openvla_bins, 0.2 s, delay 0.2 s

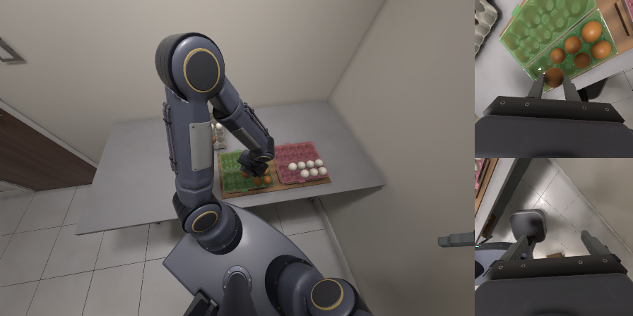R 529 223 346, 0 53 85, 82 49 -30, 110. L 41 59 705, -19 40 90, 81 58 -9, 38. Base. Head 35 58. Camera 1567, 0 -53 -85

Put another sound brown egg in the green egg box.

128 128 128 128 128 128 255 129 129 128 129 128 130 82 128 128 128 128 128
